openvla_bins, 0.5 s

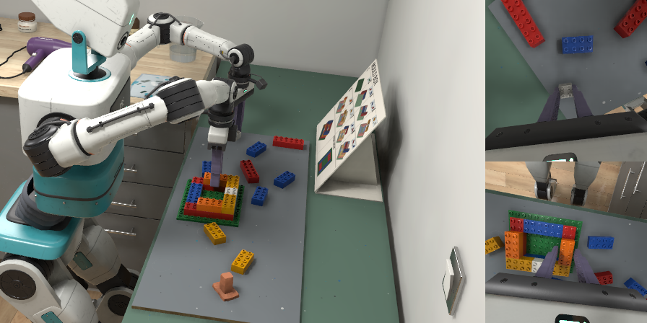R -72 43 1862, -9 86 50, 8 -49 87, 41. L -26 -90 2150, -8 86 50, -48 40 -78, 30. Base. Camera 1024, 9 -86 -50

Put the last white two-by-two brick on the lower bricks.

138 121 92 131 103 113 96 121 120 80 128 117 123 41 128 128 128
